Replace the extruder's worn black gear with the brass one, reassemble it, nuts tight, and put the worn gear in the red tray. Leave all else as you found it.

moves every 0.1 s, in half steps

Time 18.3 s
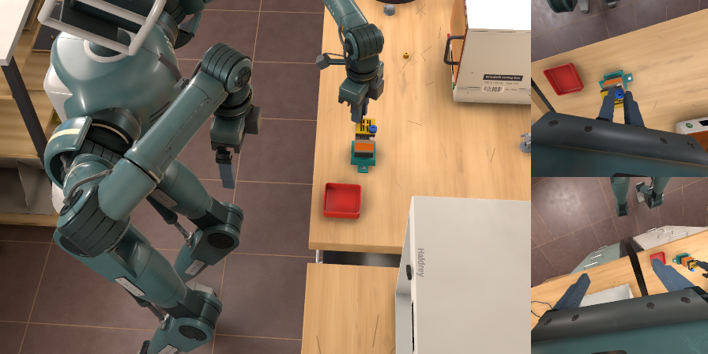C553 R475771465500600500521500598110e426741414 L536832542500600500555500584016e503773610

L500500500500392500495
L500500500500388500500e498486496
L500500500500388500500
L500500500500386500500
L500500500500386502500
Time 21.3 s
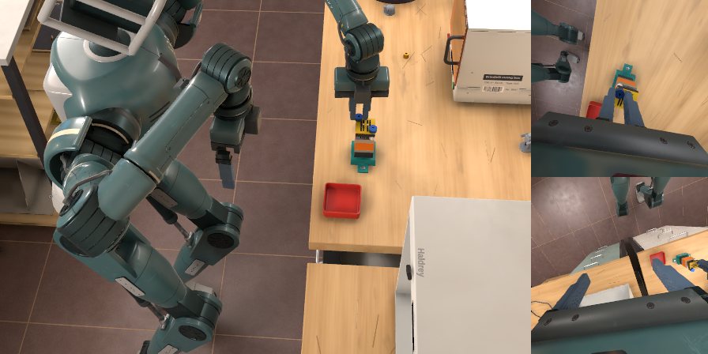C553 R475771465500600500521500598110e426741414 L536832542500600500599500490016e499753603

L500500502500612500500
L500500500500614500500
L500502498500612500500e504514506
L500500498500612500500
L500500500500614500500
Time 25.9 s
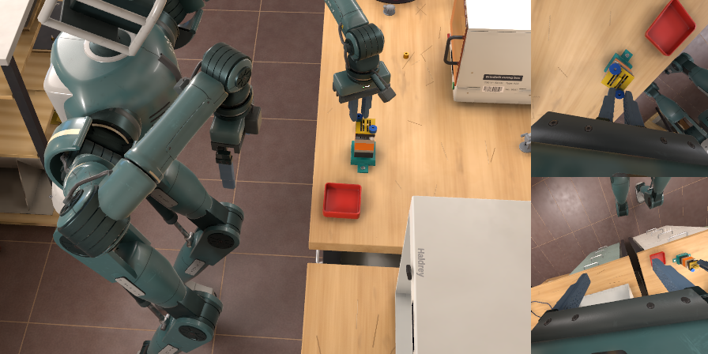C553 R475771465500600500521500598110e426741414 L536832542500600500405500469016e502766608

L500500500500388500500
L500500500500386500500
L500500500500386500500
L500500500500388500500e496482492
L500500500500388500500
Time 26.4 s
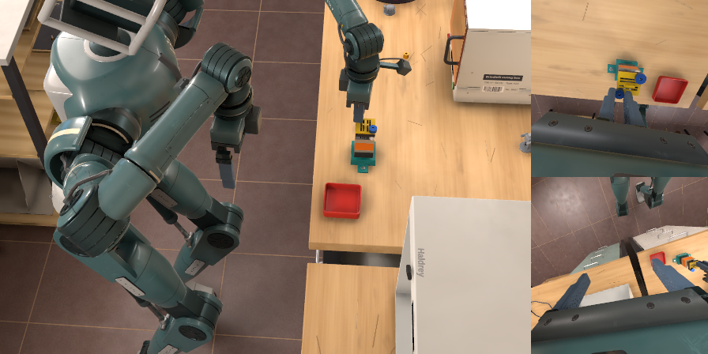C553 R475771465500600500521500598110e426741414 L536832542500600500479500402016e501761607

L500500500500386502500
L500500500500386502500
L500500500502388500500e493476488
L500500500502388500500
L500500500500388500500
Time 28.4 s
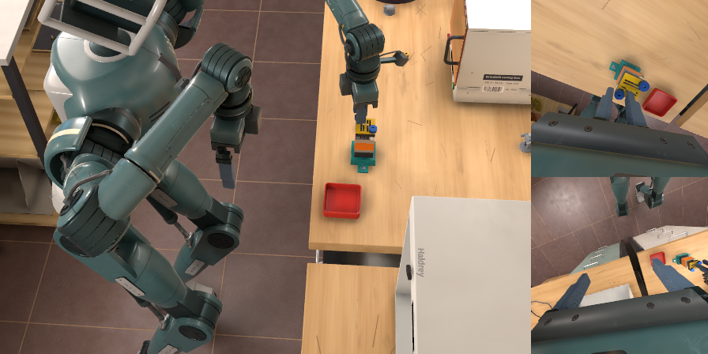C553 R475771465500600500521500598110e426741414 L536832542500600500501500400022e501761607

L498500500500612500500
L500500500500614500500
L500500500500612500500e502512506
L500500500500612500500
L500500498498614500500
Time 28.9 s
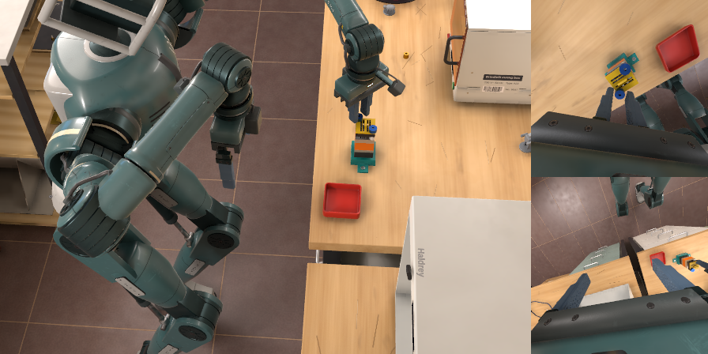C553 R475771465500600500521500598110e426741414 L536832542500600500414500449022e502765608

L500500500500614500500
L500500500500612500500e502508502
L500500500500612500500
L500500500500612500500
L500502500500612500500
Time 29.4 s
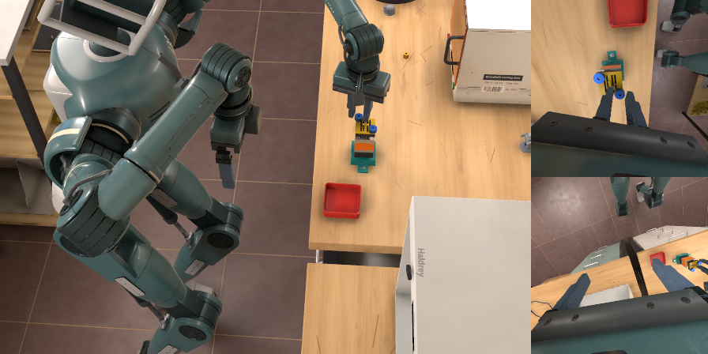C553 R475771465500600500521500598110e426741414 L536832542500600500413500549022e503769609

L500500500500614500500
L500500500500614500500e500504502
L500500500500612500500
L500500500500612500500
L500500500500612500500
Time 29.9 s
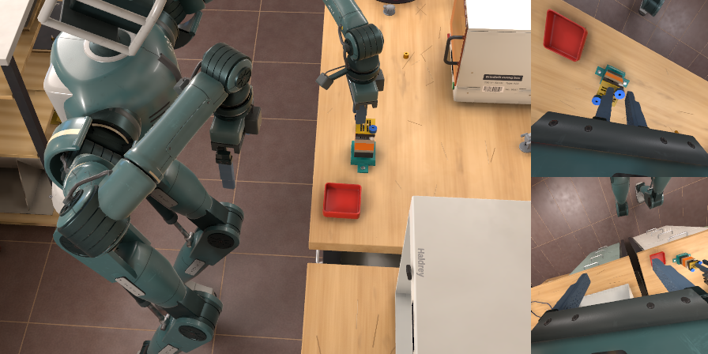C553 R475771465500600500521500598110e426741414 L536832542500600500498500600022e503771610

L500500500500614500500
L500500500500606500500
L500500498500566500500
L500500500500524500500
L500500500
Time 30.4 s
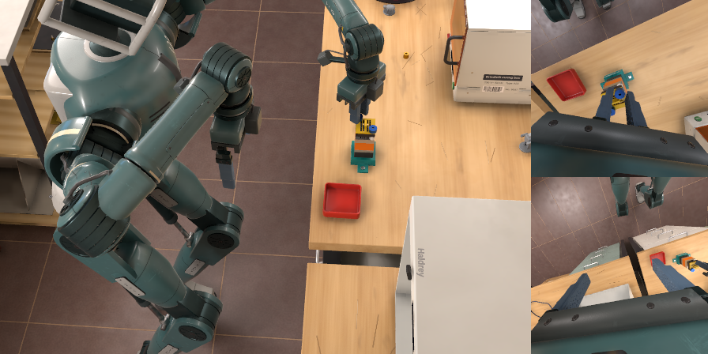C553 R475771465500600500521500598110e426741414 L536832542500600500564500577022e504774610

hold
L500500500500498500490
L500500500500494500500e500492496
L500500500500482500500
L500500500500446500500
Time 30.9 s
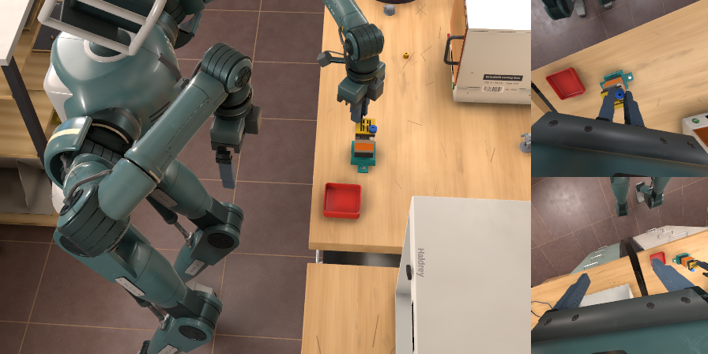C553 R475771465500600500521500598110e426741414 L536832542500600500560500580016e503773610

L500500500500408500500
L500500500500390500495
L500500500500388500500e498486496
L500500500500388500500
L500500500500388500500
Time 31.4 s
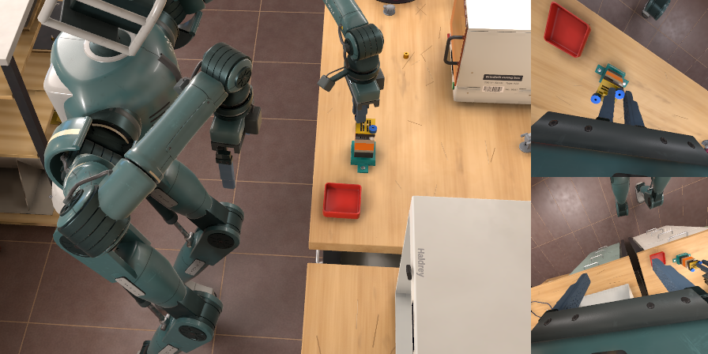C553 R475771465500600500521500598110e426741414 L536832542500600500470500595016e503771610

L500500500500386500500
L500500498500386500500e498486496
L500500498500388500500
L500500498500388500500
L500500498500386500500e496486498
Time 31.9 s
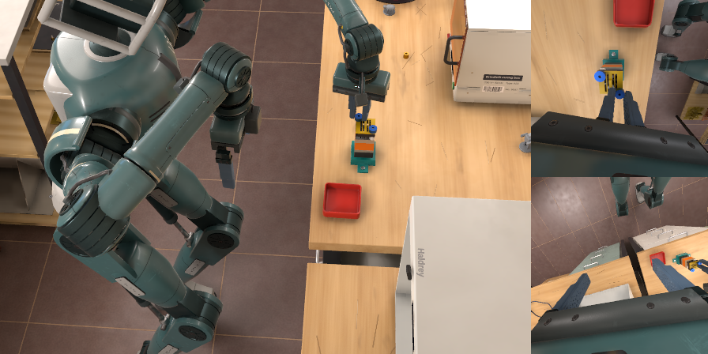C553 R475771465500600500521500598110e426741414 L536832542500600501402500521016e503768609

L500500498498386500500
L500500498498386500500
L500500498500388500500e496484496
L500500498500388500500
L502500500500388500500
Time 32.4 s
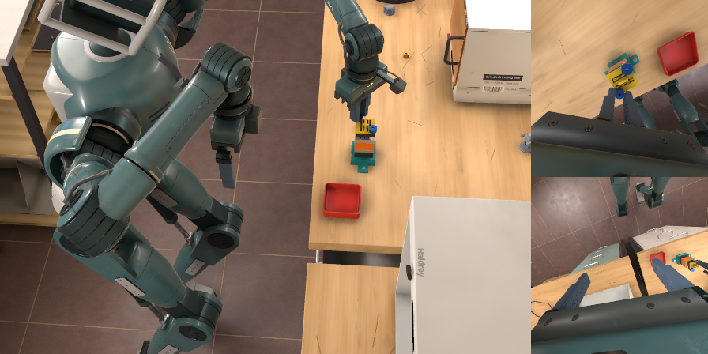C553 R475771465500600500521500598110e426741414 L536832542500600500433500426016e502764608

L502500500500386500500
L502500500500386500500e494478494
L502500500500388500500
L502500500500388500500
L502500500500386500500
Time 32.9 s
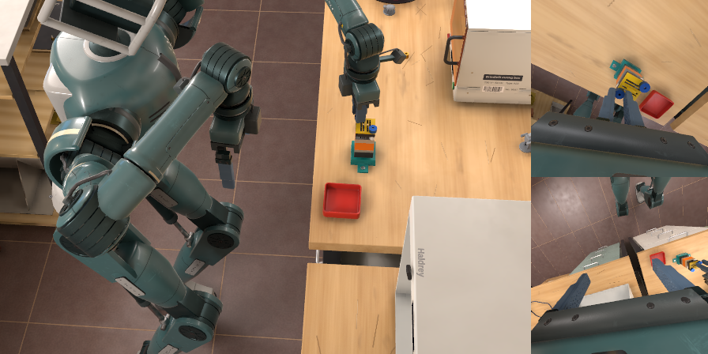C553 R475771465500600500521500598110e426741414 L536832542499600500530500405016e501760606

L502500500500388500500
L502500500502388500500
L502500502502386500500e493474486
L502500502500386500500
L502500502500396500500
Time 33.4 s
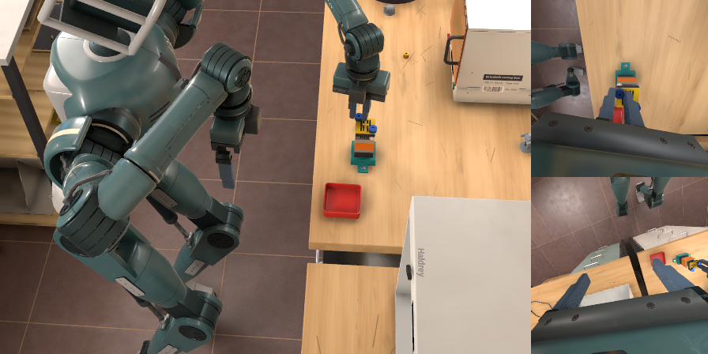C553 R475771465500600500521500598110e426741414 L536832542500600500595500469016e499754603

L502500502502434500500
L502500502502476500510
L502500502500502500506
L500500502500518500500
L498502500500556500500
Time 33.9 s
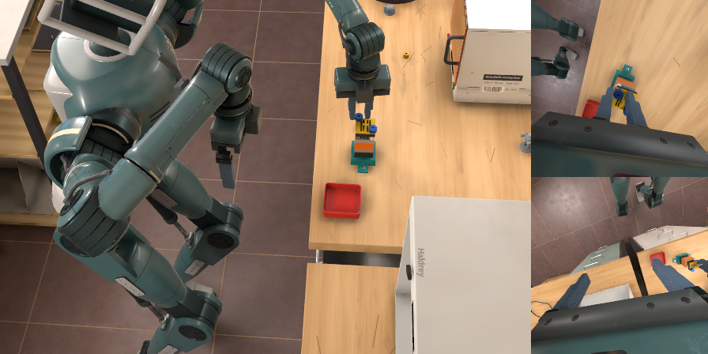C553 R475771465500600500521500598110e426741414 L536832542500600500600500502022e499753603

L498502498500594500500
L500502500500610500500
L500500500500612498500
L500500500500612498500e504514508
L500500500500612500500
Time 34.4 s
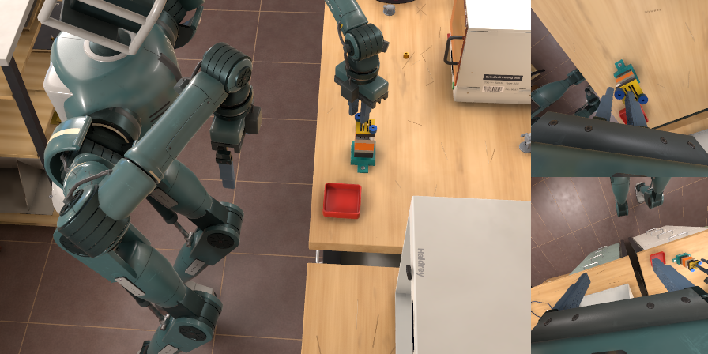C553 R475771465500600500521500598110e426741414 L536832542500600500559500420022e500758605

L500500500500614500500
L500500500500614500500
L500500500500612500500
L500500500500612500500e502510504
L500500500500614500500
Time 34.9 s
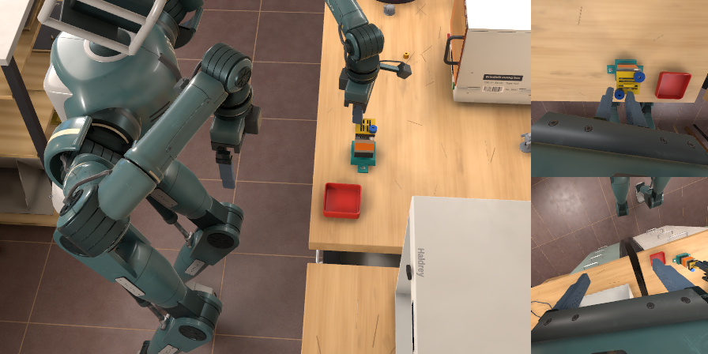C553 R475771465500600500521500598110e426741414 L536832542500600500470500405022e502763607

L500500500500612500500
L500500500500612500500
L500500500500612500500
L500500500500614500500
L500500498500614500500e502510502
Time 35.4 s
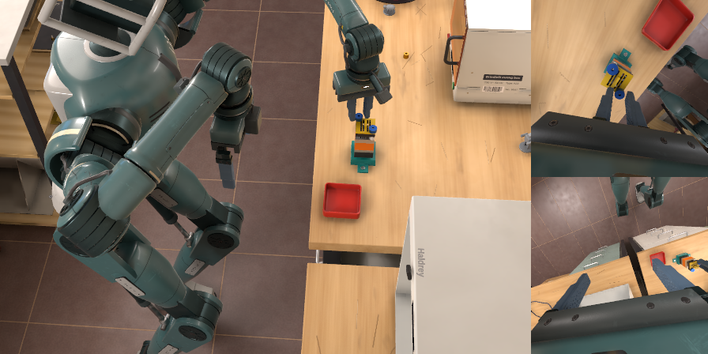C553 R475771465500600500521500598110e426741414 L536832542500600500401500489022e503767609

L500502500500612500500
L500500500500612500500
L500500500500614500500
L500500500500614500500e502506500
L500500500500612500500
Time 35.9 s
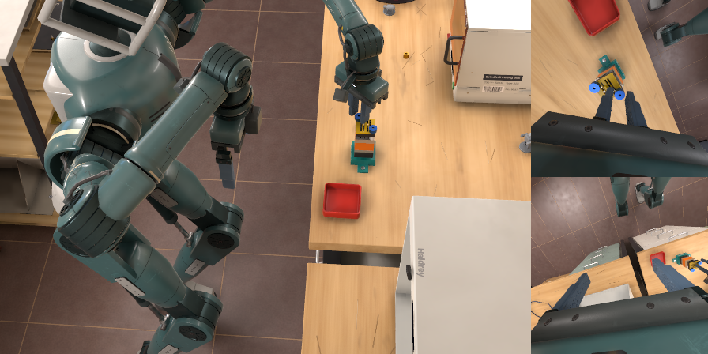C553 R475771465500600500521500598110e426741414 L536832542500600500441500581022e503770609

L500500500500612500500
L500500500500612500500
L500500500500612500500
L500500500500614500500e500504502
L500500500500606500500
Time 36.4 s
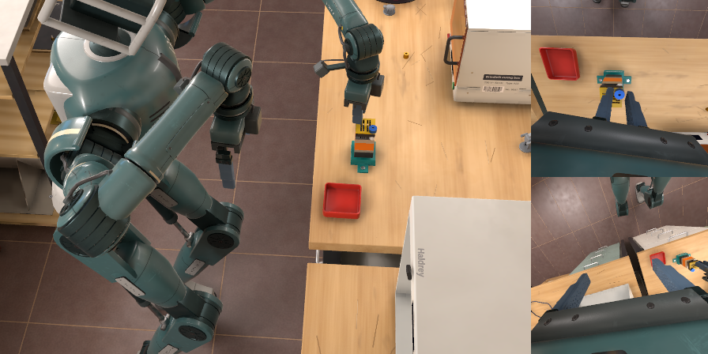C553 R475771465500600500521500598110e426741414 L536832542500600500540500592022e503773610

L500500498500566500500
L500500500500524500500
L500500500
hold
L500500500500498500490
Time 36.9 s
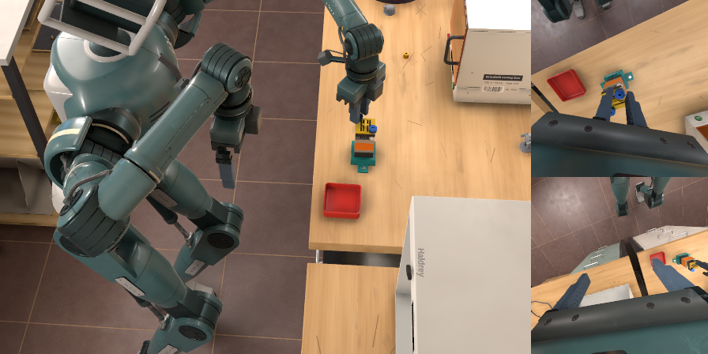C553 R475771465500600500521500598110e426741414 L536832542500600500565500576022e503773610

L500500500500494500500
L500500500500482500500
L500500500500448500500
L500500500500412500500
L500500500500396500495
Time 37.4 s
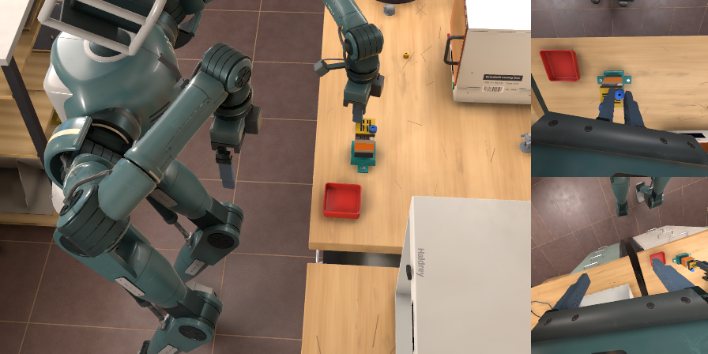C553 R475771465500600500521500598110e426741414 L536832542500600500523500597016e503773610

L500500500500392500500e498486496
L500500500500392500500
L500500500500392500500
L500498500500392500500
L500498498500392500500e498486496
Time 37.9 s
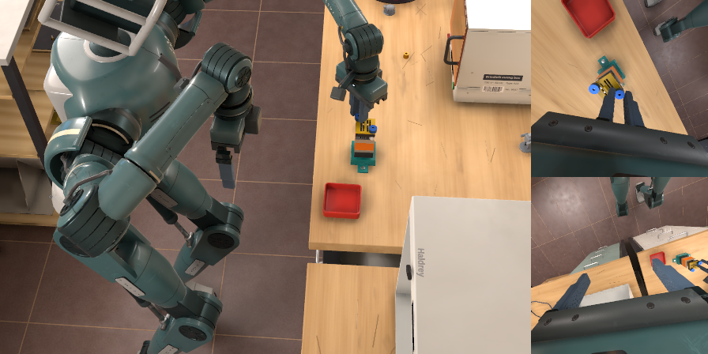C553 R475771465500600500521500598110e426741414 L536832542500600500439500579016e503770609

L500498498500392500500
L500498498498394500500
L500498498498394500500e496486500
L500498498500392500500
L500498498500392500500
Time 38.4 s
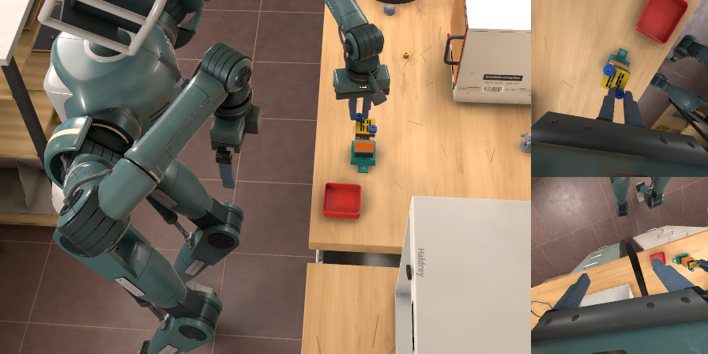C553 R475771465500600500521500598110e426741414 L536832542500600501402500481016e502767608

L500498498500392500500
L500498498498392500500e496482496
L500498500500392500500
L500498500500394500500
L502500500500392500500
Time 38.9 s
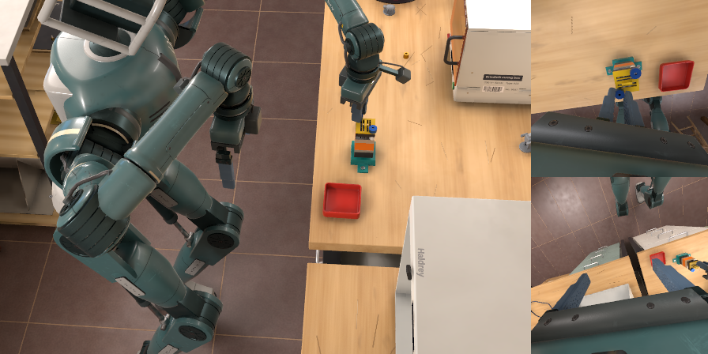C553 R475771465500600500521500598110e426741414 L536832542500600500462500407016e502763607

L500500500500392500500
L500500500500392500500e494480492
L500500500500394500500
L500498500500394500500
L500498500502392500500
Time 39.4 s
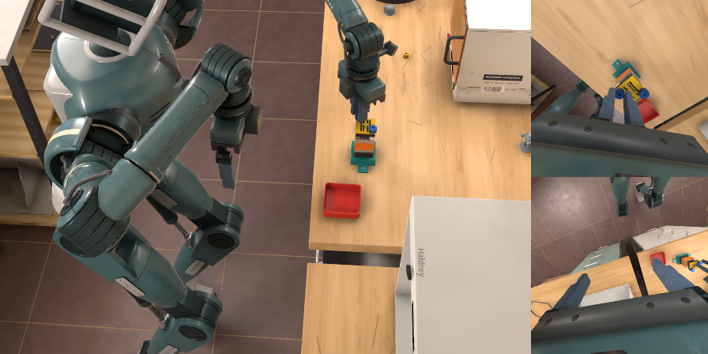C553 R475771465500600500521500598110e426741414 L536831542500600500557500418016e500759606

L500500500502398500500
L502500500500436500500
hold
hold
L500500502500500500500
L500498502
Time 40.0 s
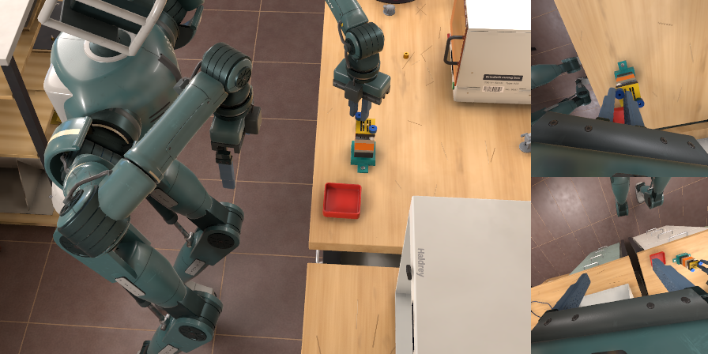C553 R475771465500600500521500598110e426741414 L536831542500600500584500445016e500757605

L500486502
L502476504500506500500
L503480512500520500500
L505498522500536500500
L508528538500560500500e499518530
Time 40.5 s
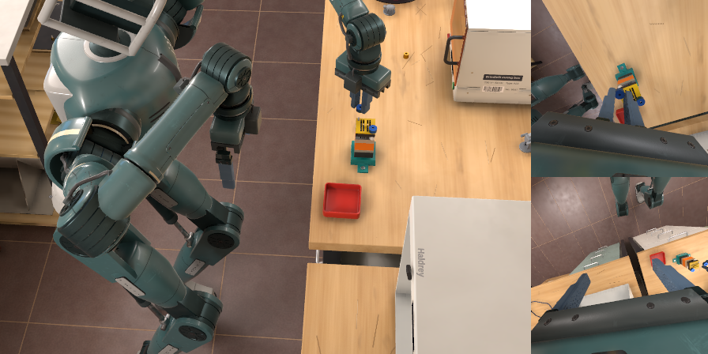C553 R475771465500600500521500598110e426741414 L536828544500600500575500434016e499756608

L512552551500580500500
L515564561500592500500
L515570563500596500500
L515570563500598500500
L514570559500594498500
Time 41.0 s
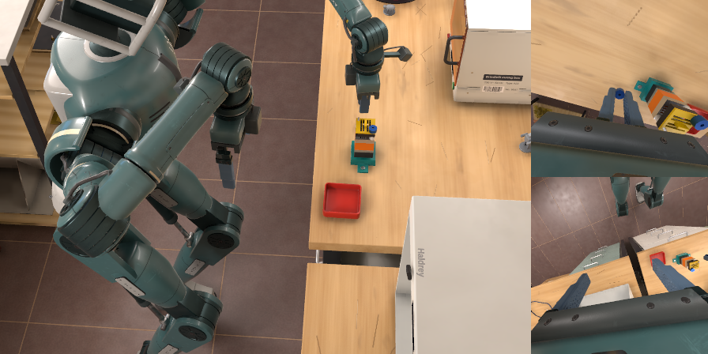C553 R475771465500600500521500598110e426741414 L540845560499600500502500400016e499768619

L510568544500570498500e499534520
L505564528500544500500
L501546512500522500500
L500526504
L500510500
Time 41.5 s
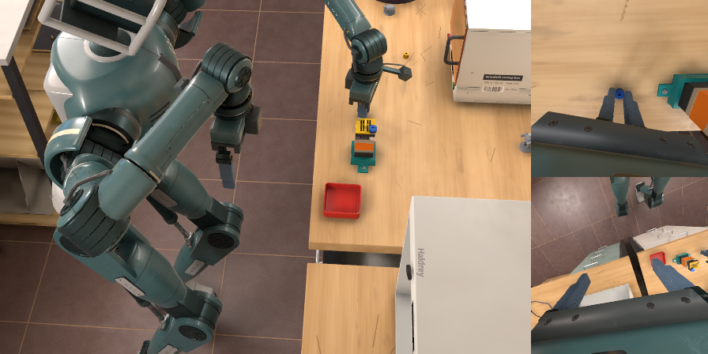C553 R475771465500600500521500598110e426741414 L542859567500600500465500406016e499775622

hold
hold
hold
L500502500500500500511
hold
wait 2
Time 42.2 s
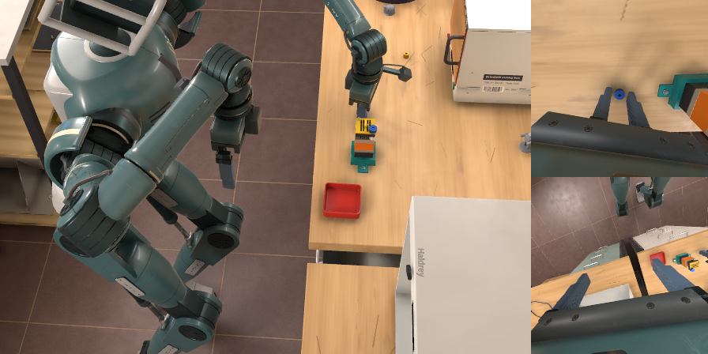C553 R475771465500600500521500598110e426741414 L542859567500600500465500406027e499775621

L500486498
L502466498
L502440498
L500420496500504500500
L501416482500516500497
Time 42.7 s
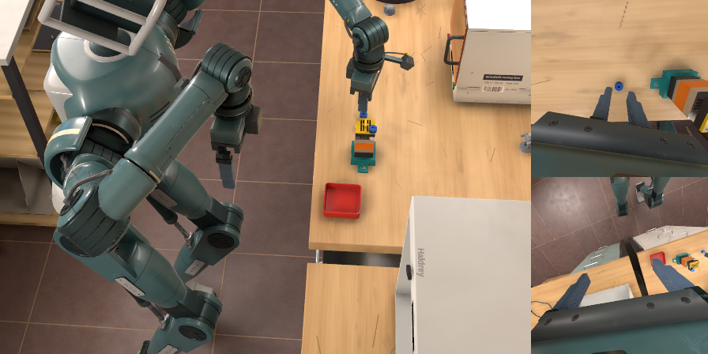C553 R475771465500600500521500598110e426741414 L542850567500600500465500406027e497771623

L502426460500532500500
L503440436500548500500
L503452420500562500500e521476439
L504458412500568500500
L504460410500570500500
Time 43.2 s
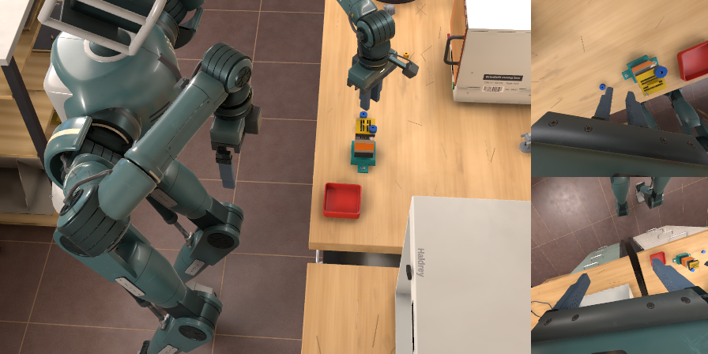C553 R475771465500600500521500598110e426741414 L543832549500600500426500433024e501764611

L501468418500564500500
L501482434500552500500
L502500454500536500500
L501520474500522500500
L501528488
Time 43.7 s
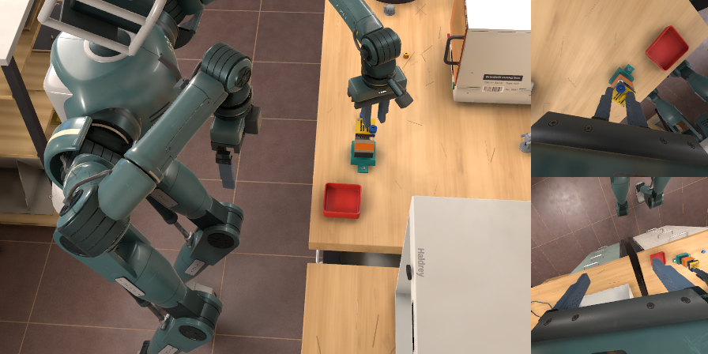C553 R475771465500600500521500598110e426741414 L543828534500600500405500468024e504765598

L500526498
L500520502500500500500
L500516500
L500514500
L500512500
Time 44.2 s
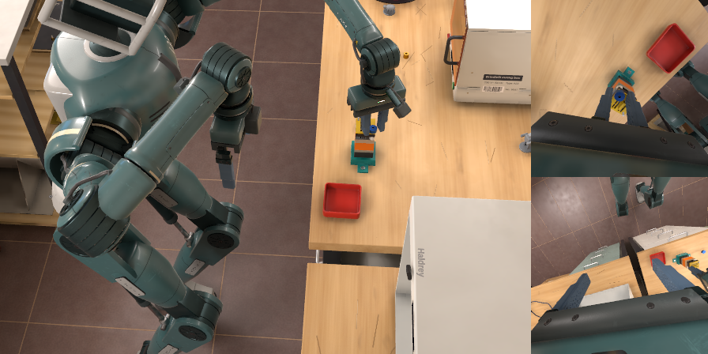C553 R475771465500600500521500598110e426741414 L543834533500600500404500471024e505768597

L500508502
hold
L500504500500500500500
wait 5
L500500500
L500496502500500500476
hold
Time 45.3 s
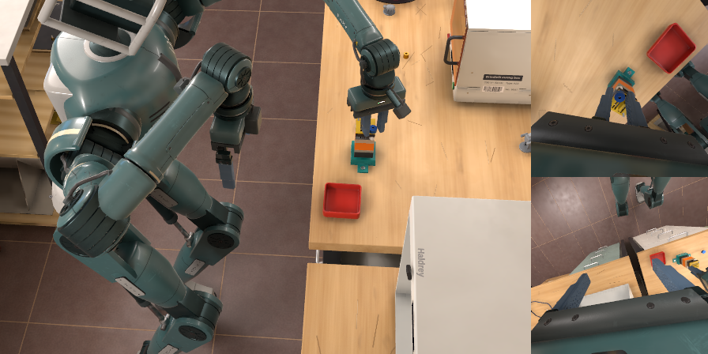C553 R475771465500600500521500598110e426741414 L543834533500600500404500471019e505768598

L500496500
hold
L500496500500494500500
L500496500500464500500
L500496500500432498500
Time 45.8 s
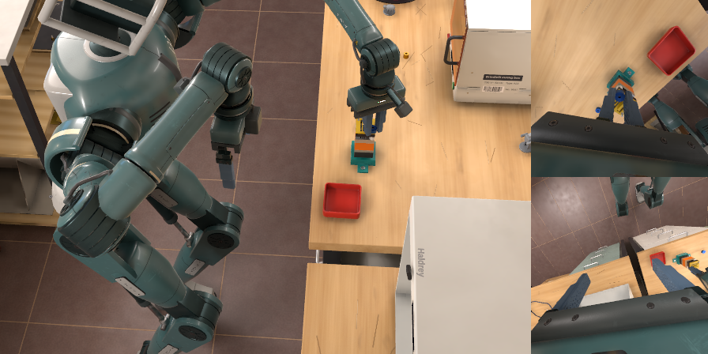C553 R475771465500600500521500598110e426741414 L543834533499600500408499461016e505768598

L500496500500416498500e496482496
L500494500500414500500
L500494500500414500500
L500494500500414500500
L500492500500414500500
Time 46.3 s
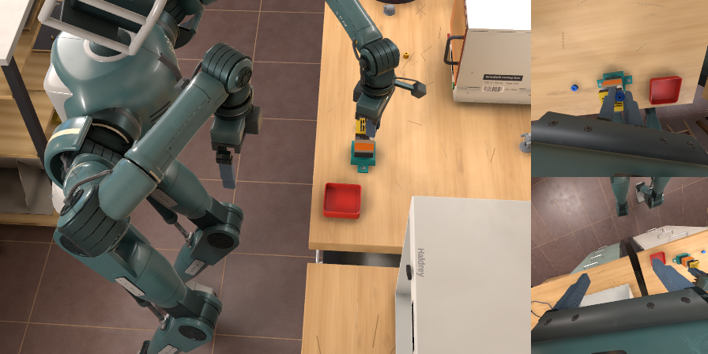C553 R475771465500600500521500598110e426741414 L543834533500600500463500407016e504765597

L500492500500420500500
L500492502500448500500
L500492502500480500510
L500492502500498500506
hold
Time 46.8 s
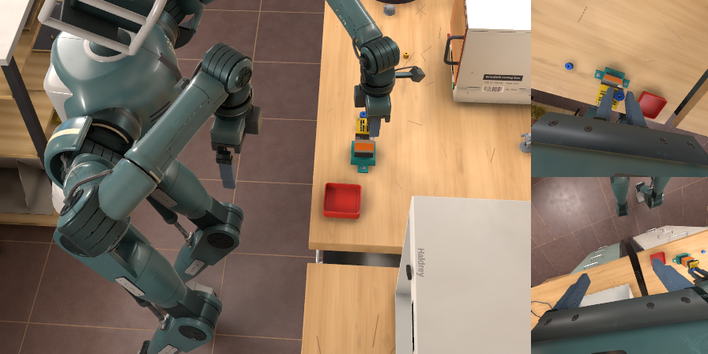C553 R475771465500600500521500598110e426741414 L543833533500600500502500400021e504763596

hold
hold
L500498500
L500494500500506500500e498492496
L500494498500542500500
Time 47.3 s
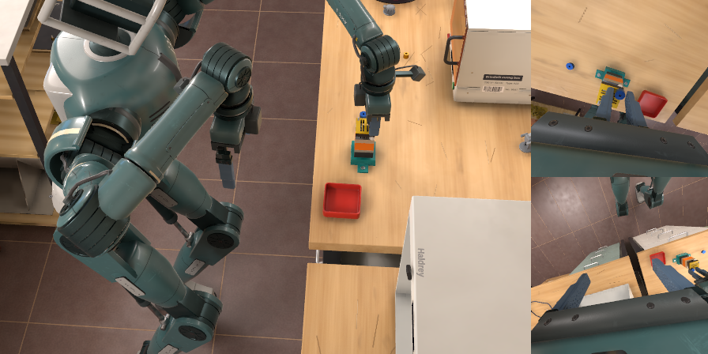C553 R475771465500600500521500598110e426741414 L543833534500600500499500400022e504762596

L500498498500584500500
L500500500500602500500
L500500502500606500500
L500502500500606500500
L500500500500606500500
